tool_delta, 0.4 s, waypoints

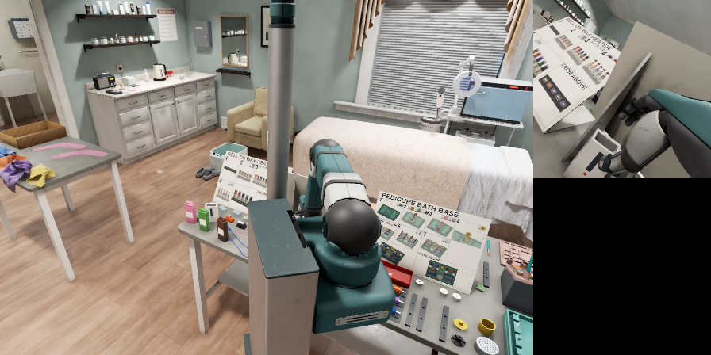R 171 823 1235, -7 88 47, 12 -46 88, 64, tips 15 7 124, 21 87 126, 4 86 125. Base. Camera 958, 1 46 89, 100 -1 0

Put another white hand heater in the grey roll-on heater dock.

R496500526500500501493t500505500i500497500m500498500 B500500500
